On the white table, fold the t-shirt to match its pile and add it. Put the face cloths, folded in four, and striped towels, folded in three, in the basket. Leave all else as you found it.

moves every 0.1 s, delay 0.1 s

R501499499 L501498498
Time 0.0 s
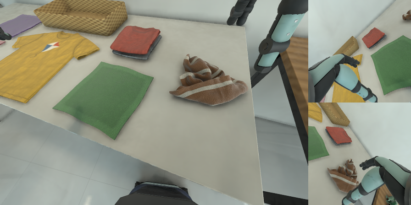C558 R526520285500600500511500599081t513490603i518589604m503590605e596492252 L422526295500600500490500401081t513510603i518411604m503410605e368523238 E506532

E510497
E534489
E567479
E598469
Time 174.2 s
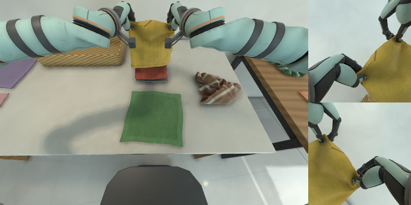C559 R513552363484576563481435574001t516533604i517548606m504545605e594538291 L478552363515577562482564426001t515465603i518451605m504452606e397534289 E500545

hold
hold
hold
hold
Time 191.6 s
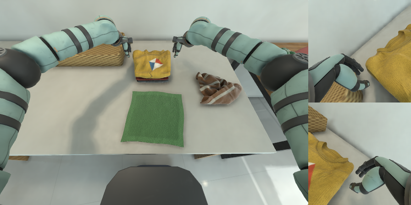C559 R527598387475597505501496600026t513520604i518559605m503559605e578550298 L464598387515599505499505400026t513480604i518442605m503441605e417547299 E500545

R500500499
L500498498
hold
hold
R500500499 L500500499
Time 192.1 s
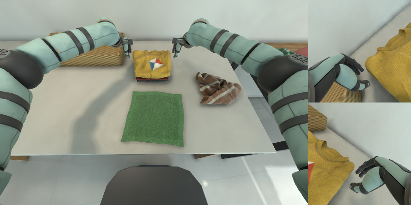C559 R527598387475597504501496600026t513520604i518559605m503559605e578550299 L464598388515599505499505400026t513480604i518442605m503441605e417547299 E500545

R499502500 L501502500
R499504500 L501504500
R498505500 L501505500
R497505500 L502505500
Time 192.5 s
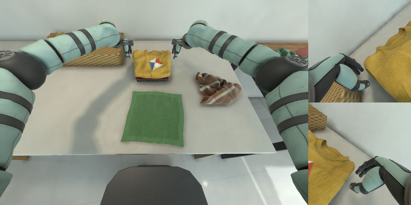C559 R527601388475597504501496600026t513520604i518559605m503559605e576552299 L464601388515599505499505400026t513480604i518442605m503441605e418548299 E500545

R496504499 L504505499
R494503498 L506504498
R493502498 L508502498
R491501498 L510501498
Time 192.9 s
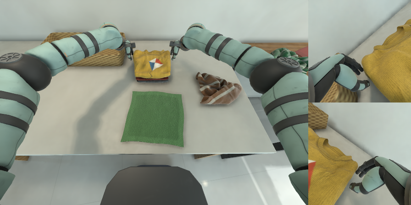C559 R525603388475597504501496600026t513520604i518559605m503559605e575553299 L467603389515599505499505400026t513480604i518442605m503441605e420549300 E500545

R490501498 L511501498
R491500498 L511500498
R492500498 L510500498e512500503
R493499498 L509500498
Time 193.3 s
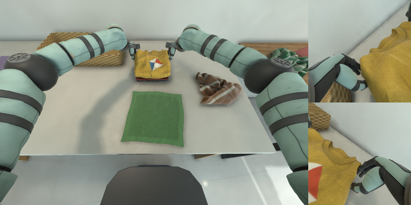C559 R520604388475597504501496600026t513520604i518559605m503559605e571554300 L472604389515599505499505400026t513480604i518442605m503441605e424550301 E500545

R493499498 L508499498
R494499498 L506498498
R496498498 L504498498i500499500
hold
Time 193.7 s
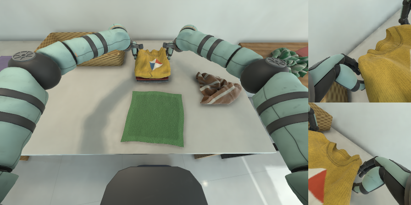C559 R518604388475597504501496600026t513520604i518559605m503559605e569554300 L474604389515599505499505400026t513480604i518442605m503441605e426549301 E500545

L501499498
R500498498
hold
Lt500501500
hold
R500498497
L500498497
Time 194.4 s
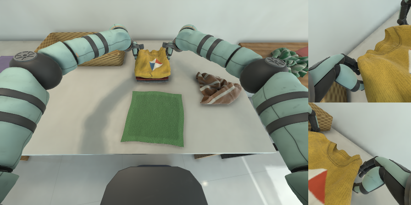C559 R518604388475597504501496600026t513520604i518559605m503559605e569554300 L475604389515599505499505400027t513480604i518441605m503441605e427550301 E500545

hold
hold
L500498498
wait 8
R507497497 L493497498
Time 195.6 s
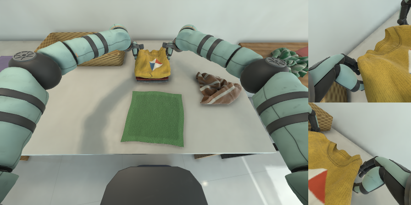C559 R518604388475597504501496600026t513520604i518559605m503559605e569554300 L475604388515599505499505400027t513481604i518441605m503441605e426549301 E500545

R514496497 L486496497
R518494496 L482493496
R520490495 L480488496
R516479492e517488497 L484478492
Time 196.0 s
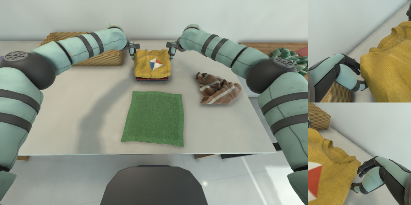C559 R523603388475597504501496600026t513520604i518559605m503559605e574553299 L470603388515599505499505400027t513481604i518441605m503441605e422549300 E500545

R511469488e518482496 L491469487
R508465483e518482495 L494466483t500499500
R506467479e518483493 L496467480
R505477477500499498500 L497477478499501501500
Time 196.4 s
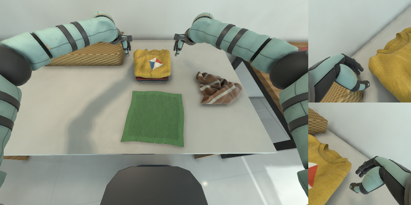C559 R529590382475597505501495600026t513520604i518559605m503559605e586544296 L464590382515599506499506400027t513480604i518441605m503441605e410540296 E500545

R506487477499497497500m500499500 L497487477499502502500
R506492476499496496500 L496493475499503503500i500501500
R506493474499496495500 L496494473499504503500
R506493471499496495500 L496493471499504503500e486490491
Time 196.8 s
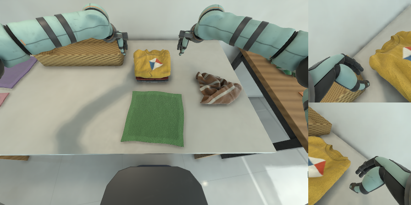C559 R531585372480598504496495600026t513520604i518559605m503559605e594540292 L462585372512599505496505400026t513480604i518441605m503441605e403536292 E500545

R506494468499496495500 L497493469499504503500t500499500
R506494466499496495500 L497494466498504503500t499500500
R505495465499496495500 L497496464498503503500t499500500
R505496463499496496500 L497496463499503503500t500501500
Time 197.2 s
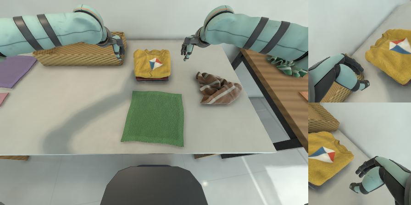C559 R534582358488599502490497599026t513520604i518559605m503558605e602536286 L461582358507600503490504401025t512479604i518442605m503441605e395531287 E500545

R505496460499497496500 L498496461499504503500t500499500
R505496458499497495500 L498496458498504503500t501500500m500501500
R505497457499496495500e512488486 L498497457498504503500
R505498459499496496500 L499498459499504502500
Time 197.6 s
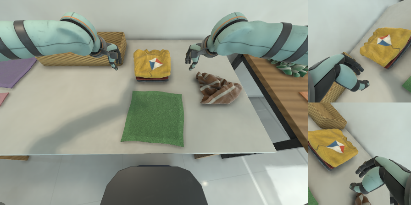C559 R537582341494600502485498599026t513520604i518559605m503558605e609531279 L459581341503600502484502401025t513479604i518442605m503442605e388528280 E500545

R504498463499497496500 L499498463499503502500
R503499472499498497500 L499499472499502502500
R502499481499499498500 L500499481
R501499490499499499500 L500499490499501501500
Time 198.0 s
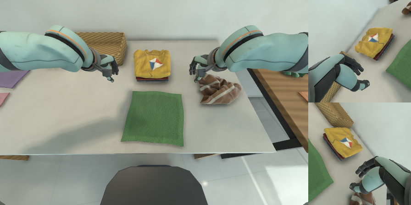C559 R539582327499600501481499598026t513520604i518559605m503558605e613529275 L459582327500600501480501402025t513480604i518442605m503442605e385526276 E500545

R500499496 L500499496
L500499498499500500500
R500498499
B499500500
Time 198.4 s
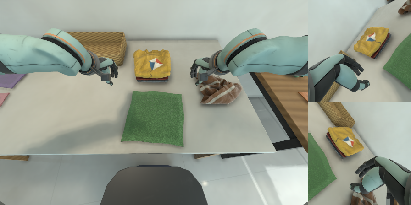C559 R539582325500600500480500598026t513520604i518559605m503558605e613529275 L459582325500600500480500402025t513480604i518442605m503442605e384526275 E500545

B491500500
L501498499 B477500500
B463500500
B452500499
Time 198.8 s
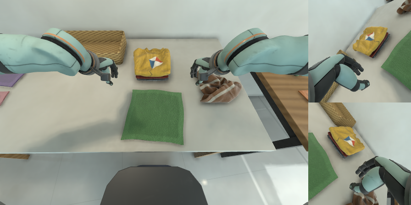C560 R539582324500600500480500598026t513520604i518559605m503558605e613528272 L459582324500600499480499402025t513480604i518442605m503442605e385525273 E500545

B447500499
B449500500
B457500500
B469500500
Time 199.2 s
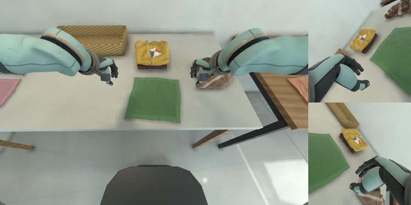C559 R539581326500600501480499598026t513520604i518559605m503558605e613529275 L459581326500600501480501402025t513480604i518442605m503442605e385526276 E500545

B485500500
hold
hold
hold
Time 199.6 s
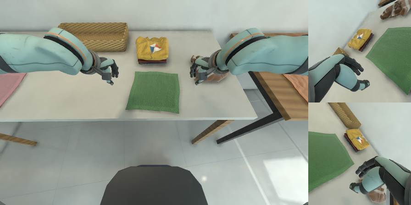C559 R539582326500600500480500598026t513520604i518559605m503558605e613529276 L459582326500600500480500402025t513480604i518442605m503442605e385526277 E500545

hold
hold
hold
hold
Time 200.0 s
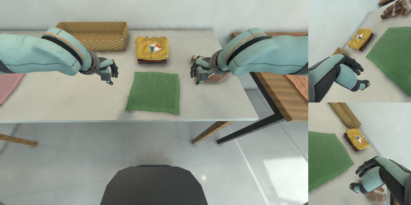C559 R539581325500600501480499598026t513520604i518559605m503558605e613529275 L459581325500600500480500402025t513480604i518442605m503442605e385526276 E500545

hold
hold
R496501495500501500500 L503501496
R492504491500503500500 L506504493500499500500
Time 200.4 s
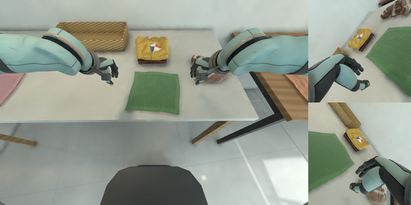C559 R539582325500600500481500598026t513520604i518559605m503558605e613529275 L459582325500600500480500402025t513480604i518442605m503442605e385526276 E500545

R487509487500505500500 L509509491500497500500
R483513484500507500500 L512513489500497500500
R481517483500509500500 L513518487500497500500
R481521482500509500500 L514521487500496500500
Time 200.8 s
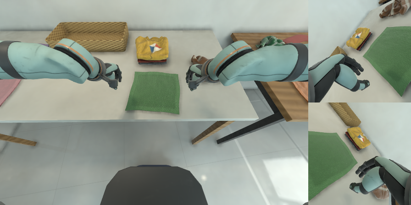C559 R532587319500600500490500599026t513520604i518559605m503558605e606531282 L463587322499600500484500401025t513480604i518442605m503442605e389529281 E500545

R482524482500509500500 L513523487500495500500
R484525484500509500500 L511525488500496500500
R486526486500508500500 L509526489500497500500
R488527487500507500500 L507526490501497499500
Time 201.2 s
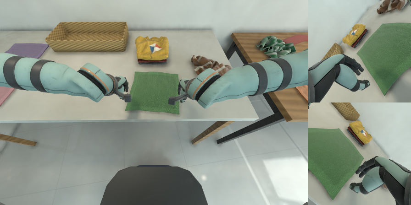C559 R526597313500600500502500600026t513520604i518559605m503558605e598535289 L468597317499600500489500401025t513480604i518442605m503442605e394533286 E500545

R491526490 L505526492
R493523492 L503524493500500500500
R496518494 L502518495
R498512496 L501512497
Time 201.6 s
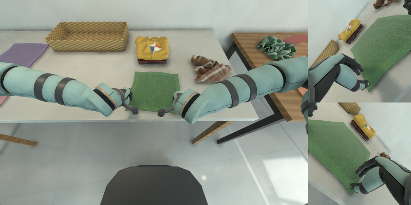C559 R521610309500600500508500600026t513520604i518559605m503558605e590544295 L471610313500600500492500400025t513480604i518442605m503442605e397544290 E500545

R500506498 L501506498
hold
R500498499
L500498499
